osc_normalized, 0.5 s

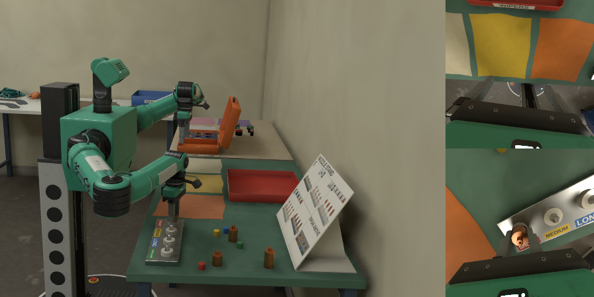R 394 -231 47, -1 0 -100, -18 -98 0, 31. L 352 181 239, 0 0 -100, 0 -100 0, 110. Base. Camera 684 -1715 713, -8 96 -26, 99 10 5

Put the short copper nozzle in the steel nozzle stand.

[-0.002, -0.001, 0.008, 0.000, 0.000, 0.000, 1.00, 0.000, -0.002, 0.000, 0.000, 0.000, 0.000, -1.00, 0.000, 0.000, 0.000]
